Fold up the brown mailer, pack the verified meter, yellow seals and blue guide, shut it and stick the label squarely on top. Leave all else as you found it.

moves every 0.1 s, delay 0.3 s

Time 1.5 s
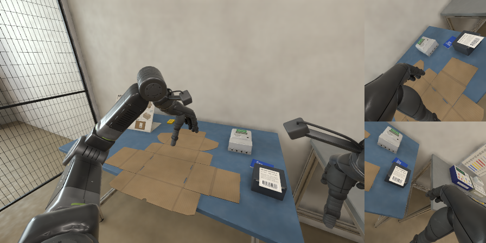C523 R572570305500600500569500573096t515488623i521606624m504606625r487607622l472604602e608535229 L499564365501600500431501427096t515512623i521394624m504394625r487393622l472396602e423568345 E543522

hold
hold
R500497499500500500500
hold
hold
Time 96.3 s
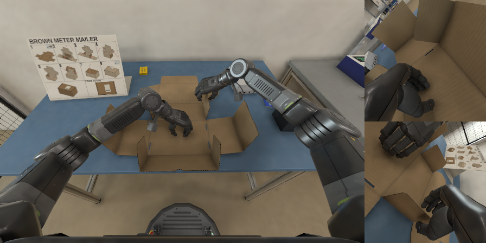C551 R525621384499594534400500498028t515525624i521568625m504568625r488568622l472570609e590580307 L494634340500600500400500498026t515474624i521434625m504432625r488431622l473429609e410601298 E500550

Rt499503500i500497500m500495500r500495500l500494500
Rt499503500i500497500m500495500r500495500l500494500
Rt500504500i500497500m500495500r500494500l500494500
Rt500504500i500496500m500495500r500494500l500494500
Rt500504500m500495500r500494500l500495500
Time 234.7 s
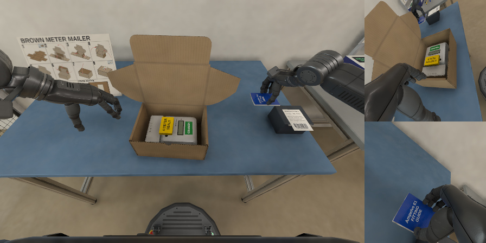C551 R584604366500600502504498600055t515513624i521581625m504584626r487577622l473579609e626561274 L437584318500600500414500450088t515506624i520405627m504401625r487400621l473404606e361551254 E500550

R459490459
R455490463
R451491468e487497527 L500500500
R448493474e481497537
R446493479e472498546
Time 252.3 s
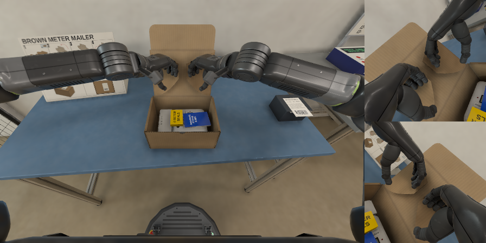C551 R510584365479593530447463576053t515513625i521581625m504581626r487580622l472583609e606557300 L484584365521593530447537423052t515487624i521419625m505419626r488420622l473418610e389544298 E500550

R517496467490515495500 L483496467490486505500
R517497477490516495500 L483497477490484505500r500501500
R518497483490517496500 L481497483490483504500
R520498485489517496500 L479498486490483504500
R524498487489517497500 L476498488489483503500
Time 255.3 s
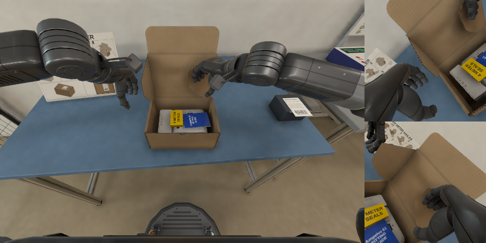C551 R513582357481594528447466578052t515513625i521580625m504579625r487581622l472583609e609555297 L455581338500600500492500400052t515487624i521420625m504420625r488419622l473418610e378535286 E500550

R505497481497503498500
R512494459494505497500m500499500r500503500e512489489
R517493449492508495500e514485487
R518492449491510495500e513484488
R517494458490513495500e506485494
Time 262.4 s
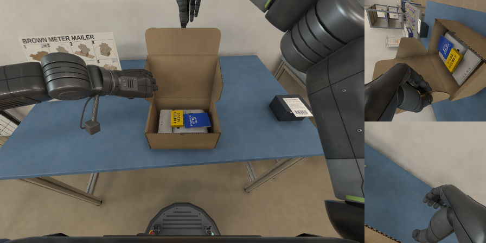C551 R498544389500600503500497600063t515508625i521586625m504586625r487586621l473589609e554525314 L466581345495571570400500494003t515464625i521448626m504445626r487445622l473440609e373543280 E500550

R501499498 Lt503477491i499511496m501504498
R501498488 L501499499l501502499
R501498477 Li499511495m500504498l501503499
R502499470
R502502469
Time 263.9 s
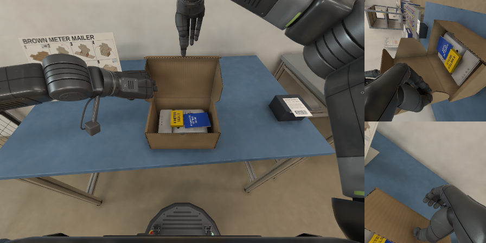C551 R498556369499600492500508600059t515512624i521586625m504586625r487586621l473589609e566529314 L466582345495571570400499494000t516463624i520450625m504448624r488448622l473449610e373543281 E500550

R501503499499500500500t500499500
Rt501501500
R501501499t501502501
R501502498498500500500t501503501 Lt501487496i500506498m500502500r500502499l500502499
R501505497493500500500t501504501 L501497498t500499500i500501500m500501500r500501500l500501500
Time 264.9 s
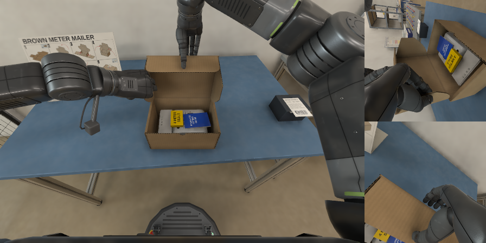C551 R498565366500595470500530595066t515505624i521586625m504586625r487586621l473589609e562534316 L466581344496571570400499494001t515465625i520450625m503448625r488448622l472448610e373543280 E500550

R502504473520500500500 L484488474489496499500t500512500i500483500m500487501r500490499l500482500
R501508470520500500500t502505501 L475496482485492498500t500512500i500482499m500485501r500486500l499484500
R500514467518500500500t501505501 L470500486483490498500t500507500i501488499r500490500l501489499
R500519465517500500500 L470501488483490498500r500492500l501495499
R500524466516500500500t501503500 L473501488483490498500
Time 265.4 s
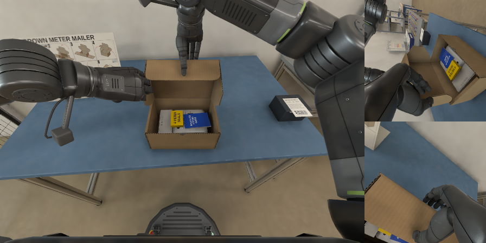C551 R498568360500597477500523597064t515507624i521586625m504586625r487586621l473589609e568535316 L464572330498576565400501495016t515471624i520441626m503439625r488439622l472437610e369540271 E500550

R501528468516500500500 L475502489484490498500i500499500l500499500
R501533468516499500500t501501500e504510501 L478504489484490497500
R501533473517500500500m500497500e499510503 L481507491485490496500
R501535476516500500500t500503500m500499500r500498500e491512505 L484510493485489496500
R501536481514500500500t500507500i500496500r500495500l500495500 L487512496485489496500
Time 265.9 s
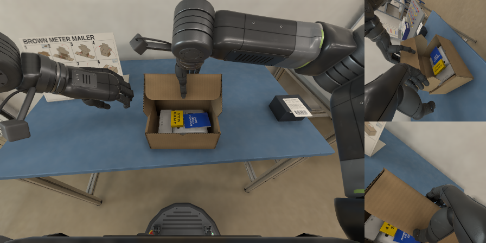C551 R498576345500600506500494600064t515508625i521588625m504588625r487587621l473589609e577538314 L449574323493591541402502479035t515478624i521429625m503428625r488427621l473426609e364543261 E500550

R501531486512500500500t500510500m500498500 L489513497485489495500
R501526490509500500500r500499500 L491515498485488495500
R500524491507500500500 L491516498485488495500
R500520493505500500500r500500501 L493513498488490496500
R501512497t500507500r500499500 L496507499494495497500
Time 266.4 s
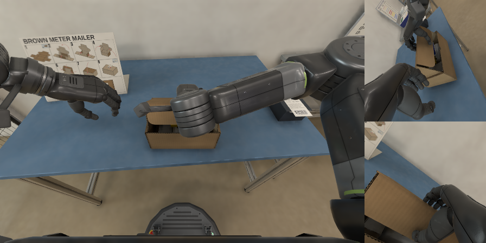C551 R498591335500595532500468595065t515506625i521586625m504588625r487584621l473584610e574543317 L441579319495599516408502461035t515478624i521428625m503428625r488427621l473426609e363546256 E500550

hold
Rt500505500
Rt500504500i500499501m500499500
Rt500502500
R500502502
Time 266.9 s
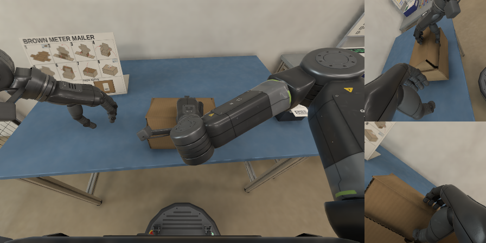C551 R498597332500592540500460592063t515509625i521586625m504587625r487584622l473584609e571548318 L438584317500600500414500450035t515478624i521428625m503428625r488427621l473426609e362549254 E500550

Rt500507500i500497500 L501499501
Rt500509500r500499500
hold
Ri500498500 L501500501
hold
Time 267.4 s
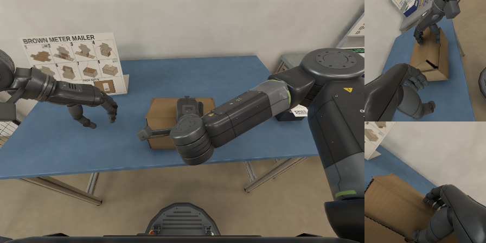C551 R498598332500592540500460592065t515507625i521586626m504587625r487584621l473584609e571548318 L438584317500600500414500450035t515478624i521428625m503428625r488427621l473426609e362549254 E500550

hold
R500500495493500500500t500507500e499496499
R499500487487500500500t500503500i500499500e500488499
R498502482484500500500t500498500i500499500m500499500r500501500e499485499
R499507479484500500500t500494500i500501500m500501500r500502500l500502500e500494500
R500510481486500500500t500494500i500502500m500502500r500503500e499502500
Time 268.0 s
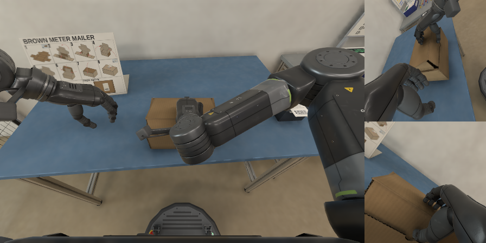C551 R498598331500594535500465594061t515511625i521587626m504588625r487583621l473584609e571548318 L438585317500600500414500450035t515478624i521428625m503428625r488427621l473426609e362549254 E500550

R501514485489500500500l500502500
R501515491493500500500
R501516495495500500500m500498500
R501510497
hold
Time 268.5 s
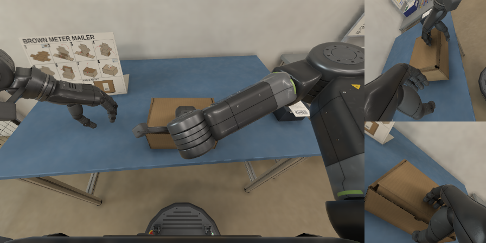C551 R497602321500599514500486599070t515505625i521588626m504591625r487586621l473586609e571545317 L438584317500600500414500450035t515478624i521428625m503428625r488427621l473426609e362548254 E500550

R501500499m500498500
hold
Rm500498500
hold
R501499500t500501500i500498500m500496500r500497500l500498500
R501494500t500506500i500496500m500491500r500495500l500496500
R502486500t500509500i500496500m500490500r500495500
R507470500499497500500i500495500m500495500
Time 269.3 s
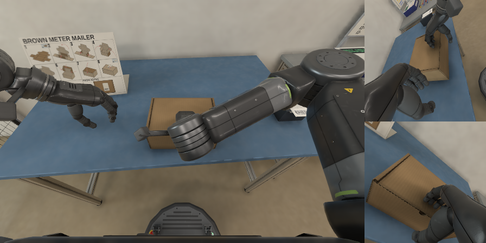C551 R497606320500599511500489599069t515505625i521588626m504590625r487586621l473586609e571548318 L438584317500600500414500450035t515478624i521428625m503428625r488427621l473426609e362548254 E500550

R514459500499493500500t500503500i500495500m500497500r500498500
R526463500498487500500t500502500i500495500
R537476499497483499500t500503499i500498500m500498500e562488473
R543485500497480499500t500501500i500499500m500499500
R543487500497480499500t500505500i500497500m500498500
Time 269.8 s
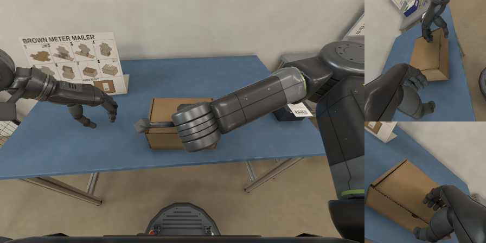C551 R499596320500600510496490599054t515513625i521582626m504581625r487581621l473582609e576543316 L438584317500600500414500450035t515478624i521428625m503428625r488427621l473426609e362548254 E500550

R542488501496480499500t500499500i500499500m500500501
R542488501496479499500m500501500
R543488501496479499500i500501500m500501500
R541488500497480499500 L501499500
R527492500498487499500
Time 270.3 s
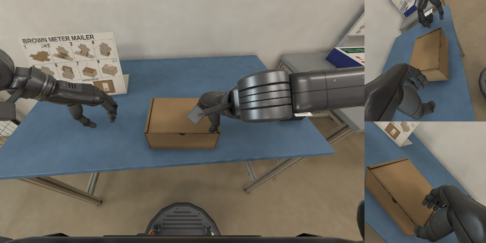C551 R518587320499600504465496594047t515517625i521578626m504579625r487580621l473582609e606542299 L438584317500600500413500450035t515478624i521428625m503428625r488427621l473426609e361548254 E500550

hold
hold
hold
hold
hold
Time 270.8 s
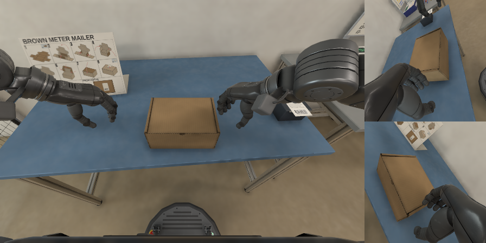C551 R533583321500600500442500582050t515514624i521579626m504580625r487580621l473582609e622546281 L438584317500600500414500450035t515478624i521428625m503428625r488427621l473426609e361548254 E500550

hold
R500500500
hold
hold
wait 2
B497494499
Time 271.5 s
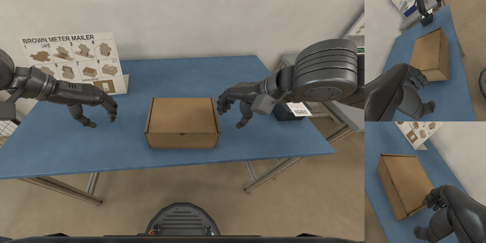C551 R532583321500600500443500582050t515514624i521579626m504580625r487580621l473582609e622546281 L438584317500600500414500450035t515478624i521428625m503428625r488427621l473426609e362548254 E500550

B491482496
B484469494
L507497496500500501500 B478459491
B474451490
B471446489
B470443489
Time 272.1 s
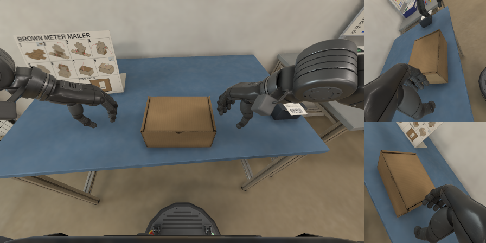C551 R534583320501600499442501582050t515514624i521579626m504580625r487580621l473582609e626546279 L439585317501600500414501450035t515478624i521428625m503428625r488427621l473426609e364548253 E500550

B471446488
B474451489
B478459491
B484468494
B490480496
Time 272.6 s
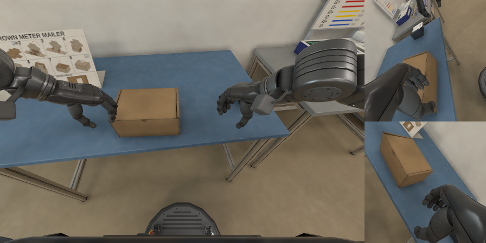C551 R532583321500600500443500582050t515514624i521579626m504580625r487580621l473582609e622546281 L438584317500600500414500450035t515478624i521428625m503428625r488427621l473426609e361548254 E500550

hold
hold
hold
hold
hold
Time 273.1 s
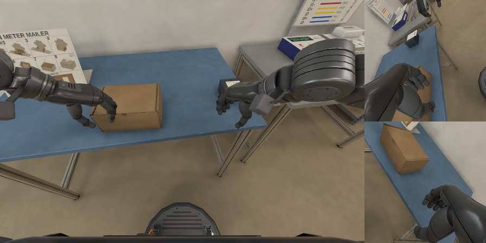C551 R531583321500600500442500582050t515514624i521579626m504580625r487580621l473582609e620545282 L437584318499600500414500450035t515478624i521428625m503428625r488427621l473426609e360549255 E500550

hold
hold
hold
hold
R504502521502503501500t500504500i500496500m500496500r500496500l499497500 L488500517500504500500t500496500i500504500m501504500r500504500l500504500
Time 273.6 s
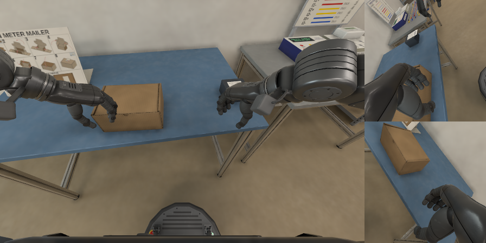C551 R532583321500600500443500582050t515514624i521579626m504580625r487580621l473582609e622546281 L438584317500600500414500450035t515478624i521428625m503428625r488427621l473426609e361548254 E500550

R509505541504506502500i500498500m500499500r500495500l499495500 L477499533500507500500t500495500i500505500m501505500r500505500l500505500
R513507555504508503500t500511499i500495499m500497499 L469499544500509500500i500505500m500505500l500505500
R513508557505508503500t500503500i500498500m500497500 L469500545500509500500t500496500i500505500m500505500r500505500l500505500
R513507557505508502500t500506499i500495499e494504510 L469500544500510500500t500497500i500505500m500505500r500505500l500505500
R513507555506508502500t500497500i500500501m500499500 L469499543500510500500t500497500i500505500m500505500r500505500l500505500
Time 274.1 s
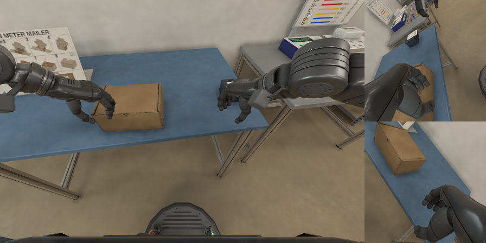C551 R534584328499600502446498584045t515517624i521577626m504577625r488577621l472579609e622547282 L434584323500600500411500454029t515476624i521431625m504431625r488430621l473429609e362548257 E500550

R514507553507508503500m500499500 L469498543501509501500t500496500i500505500m500505500r500505500l500505500
R517510551509509504500i500502500 L470499540501508501500t500496500i500505500m500505500r500505500l500505500
R522513546512510504500 L481499526500506501500t500496500i500506500m500505500r500505500l500505500
R527516538515510505500 L493499510500503500500t500496500i500506500m500505500r500505500l500505500
R530517527518509505500 Lt500496500i500506500m500505500r500505500l500505500
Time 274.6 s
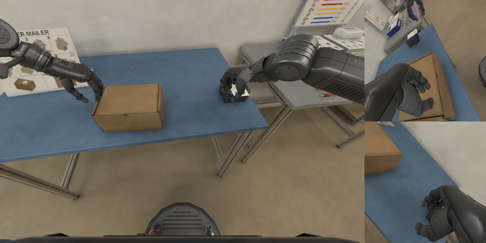C551 R540588355496599510457489590039t515521624i521574626m504575625r488575621l472577609e619551286 L418584344501600500405500468017t515471624i521438626m504439625r488437622l473436609e367547269 E500550

R531518518519509505500 Lt499496500i500506500m500505500r500505500l500505500
R529518510519508505500 Lt499496500m500505500r500505500l500505500
R529519506519508505500 Lt500496500r500504500
R528519503519507504500 Lt500495500
R528520502519507504500 L500499500t500495500
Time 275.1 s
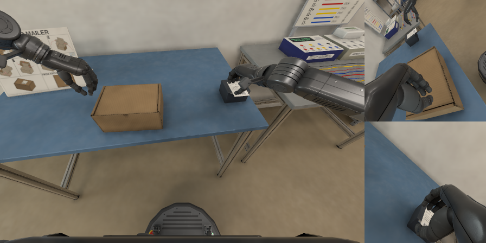C551 R551596373492594534473465590040t515519624i521575625m504574625r488575621l472577609e622559282 L413584351500600500404500474003t515465624i521447626m504446625r488445622l473444609e369547274 E500550

R528520502518507504500e505525479 Lt500499500i500501500
R527518501517507504500e503524482 Lt501494498i500504498m500501499e499496499
R518511500512504503500 Lt501490496i499507497m500503498
Lt503479491i499512495m500505497
Lt502487495i499508497m500503499
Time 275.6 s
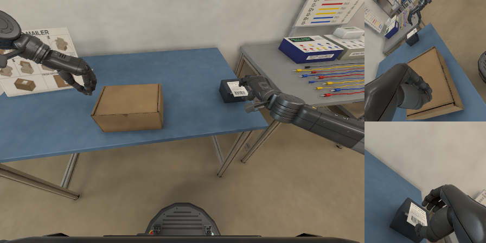C551 R565605377491578562487438577040t515519624i521575625m504574625r488575621l472577609e626572271 L413584351500600500404500473000t515460625i521448626m504450625r488449622l473447609e369547275 E500550

Lt501498499i500503499m500500501
Lt501500500i499502499
hold
Lt500498499m500500499
L500499498
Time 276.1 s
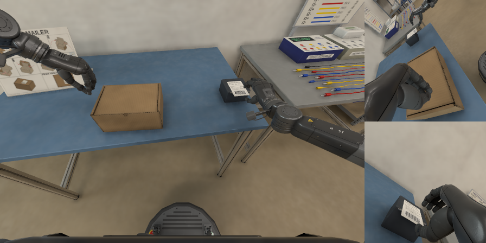C551 R570608377491571570491430570040t515519624i521575625m504574625r488575621l472577609e626576268 L413584351500600500404500473000t515457623i522449626m504451625r488449622l473447609e369545275 E500550

L499499498
hold
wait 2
R499509510 Le500495500
R498519520
R498523523500499500500
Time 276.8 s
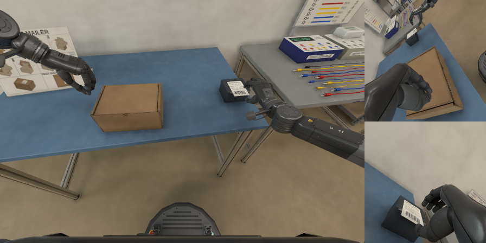C551 R569608377491571570491430571040t515519624i521575625m504574625r488575621l472577609e626576268 L413584351500600500404500473000t514459623i521449625m504450625r488449622l473447609e369545274 E500550

R498521519
R499510511
hold
hold
Lt501497500i500503499
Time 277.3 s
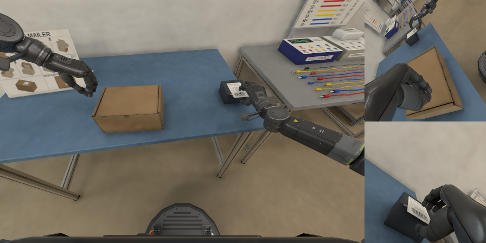C551 R569617386491571570491430571040t515519624i521575625m504574625r488575621l472577609e622582273 L413586351500600500404500473000t514459623i521449625m504450625r488449622l473447609e369546274 E500550

hold
Rt500504500i500496500m500495500r500495500l500495500
Lt501497499
Ri500496500m500495500r500495500l500495500
R500499499t500503500i500496500m500495500r500495500l500495500
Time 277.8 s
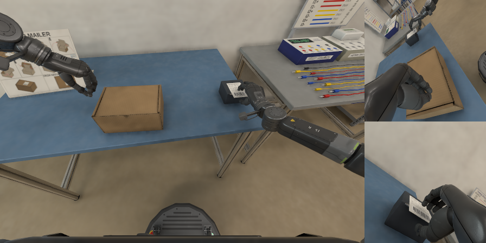C551 R568618387491571570491430570040t515519624i521575625m504574625r488575621l472577609e621583274 L413586351500600500404500473000t514459624i522449626m504450625r488449622l473447609e369546275 E500550

Rt500503500i500496500m500495500r500495500l500495500
Ri500496500m500495500r500495500l500495500
Rt500503500i500496500m500495500r500495500l500494500
Rt500503500i500496500m500495500r500495500l500494500
Rt500503500i500496500m500495500r500495500l500494500
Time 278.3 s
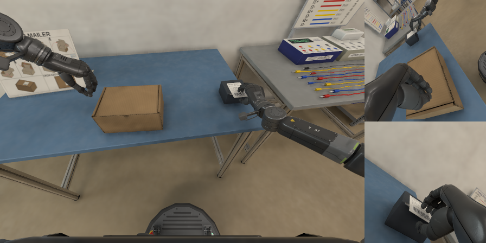C551 R568618387491571570491430570027t515525624i521568625m504565625r488566621l472569609e621583274 L413586351500600500404500473000t515458624i522449626m504450625r488449622l473447609e369546275 E500550

Rt500504500i500496500m500495500r500495500l500494500
Ri500496500m500495500r500495500l500494500
Rt500504500i500496500m500495500r500495500l500494500
Rt500504500i500496500m500495500r500495500l500494500
Rt500504500i500496500m500495500r500495500
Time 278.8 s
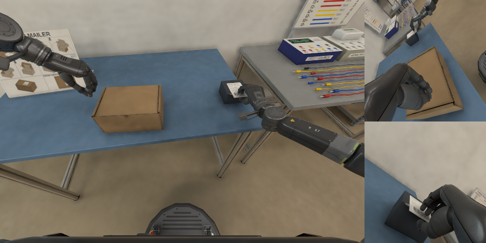C551 R568618387491571570491430570016t515529624i521562625m504558625r488559622l472560609e621583274 L413586351500600500404500473000t515458624i522449626m504450625r488449622l473447609e369546275 E500550

Rt500505500i500496500m500500499r500496500
Rt500504500i500496500m500500499
Rt500501500i500496500
Ri500495500
Rt500505499i500499500m500499500r500498500l500499500
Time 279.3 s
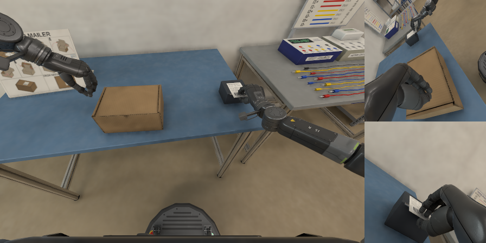C551 R568618387491571570491430570009t515532625i521556625m504555626r487552622l472553610e621583274 L413586351500600500404500473000t515458624i522449626m504450625r488449622l473447609e369546275 E500550

Rt500512497i500498499m500498499
Rt501518495i499496498m500497499r500499500
Rt501514496r500498499
Rt501508498i500499499m500498499
Ri500497498
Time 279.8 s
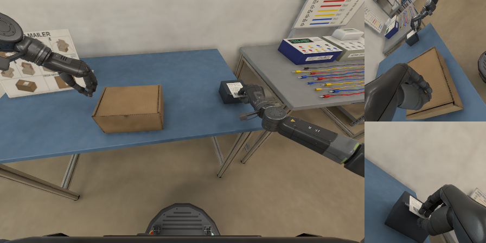C551 R568618387491571570491430570005t515533625i521553625m504555625r487551622l472552610e621583274 L413586351500600500404500473000t515458624i522449626m504450625r488449622l473447609e369546275 E500550

Rm500497498
Rt501508498r501497499
Rt501511497i500496499m501496499l500499500
R501501500t501512496
R501496500t501513496i500495499
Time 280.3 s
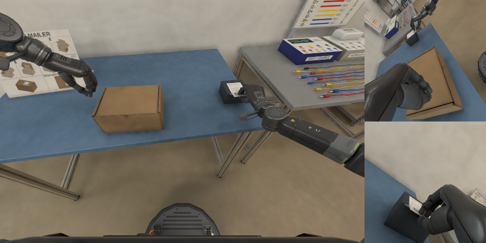C551 R568618387491571570491429570002t515536624i521552624m504554625r487551622l472552609e621583274 L413586351500600500404500473000t515458624i522449626m504450625r488449622l473447609e369546275 E500550

R500490500t501513495i499494498m500496498r501496498
R500484500m500495498l500499500
R500479500t501510497i499493497
R501471499
R501465498i500492497m500496498r499500500
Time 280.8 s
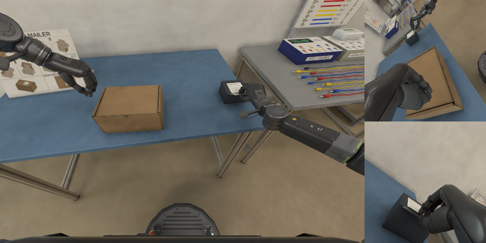C551 R568615387491571570491429570000t515540623i521552625m504553625r488551622l472551609e621582274 L413586351500600500404500473000t515458624i522449626m504450625r488449622l473447609e369546275 E500550

R500462498
R500465499e505481501
R500477499e503485502
hold
hold
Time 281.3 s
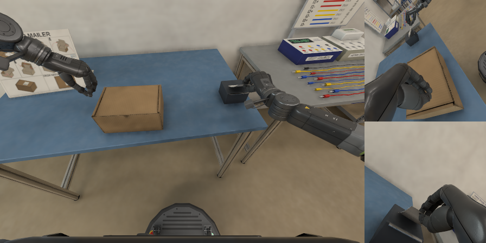C551 R568601387491571570491430570000t515541623i521552625m504552625r487548621l472550610e624575275 L413586351500600500404500473000t515458624i522449626m504450625r488449622l473447609e369546275 E500550

hold
hold
R500484499
R498471499
R489463498
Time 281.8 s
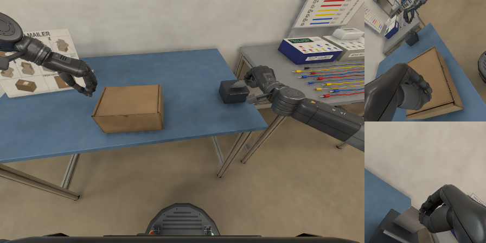C551 R568597387491571570491430570000t515541623i521552625m504552625r487548621l472550610e624571275 L413586351500600500404500473000t515458624i522449626m504450625r488449622l473447609e369546275 E500550

R477470496
R463479495
R454488495e485501525
R450494495501499500500e481504528
R450495495
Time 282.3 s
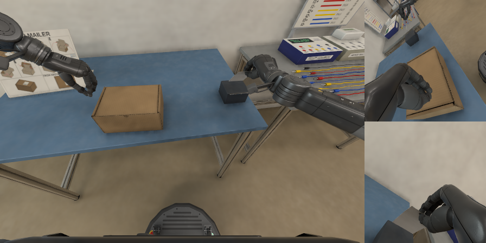C551 R563585386491571570491430570000t515541623i521552625m504552625r487548621l472550610e624567277 L413586351500600500404500473000t515458624i522449626m504450625r488449622l473447609e369546275 E500550

R450496494
R450495494
R450495494500499500500e470504530
R450496495e468502530
R450495495e466502529
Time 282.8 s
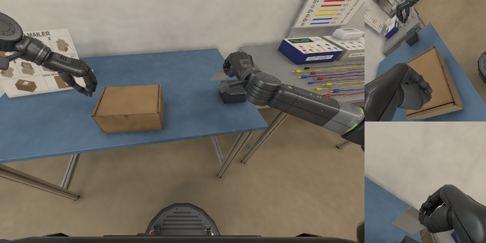C551 R539582384490571570490429570000t515541623i521552625m504552625r487548621l472550610e615569289 L413586351500600500404500473000t515458624i522449626m504450625r488449622l473447609e369546274 E500550

R450496494e463504528
R451495494e461502526
R452495494500499500500
R452495494
R451495495
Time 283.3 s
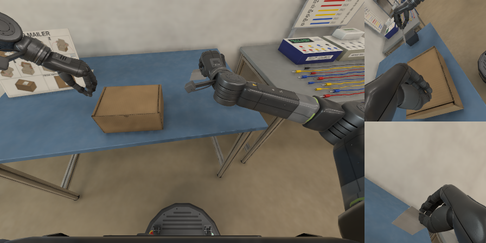C551 R514581382490571570490429570000t515541623i521552625m504552625r487548621l472550610e599571303 L413586351500600500404500473000t515458624i522449626m504450625r488449622l473447609e369546274 E500550

R451496494e454500518
R454496494501499500500e456497515
R470496496t500508497i499491496m500495498l500499500
R488497498
hold
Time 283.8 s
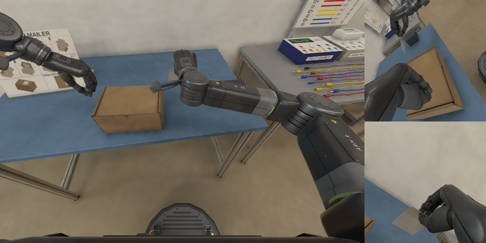C551 R490579379489571570489429570000t515541623i521552625m504552625r487548621l472550610e579572313 L413586351500600500404500473000t515458624i522449626m504450625r488449622l473447609e370546274 E500550

hold
hold
Lt501498499
hold
B499506499
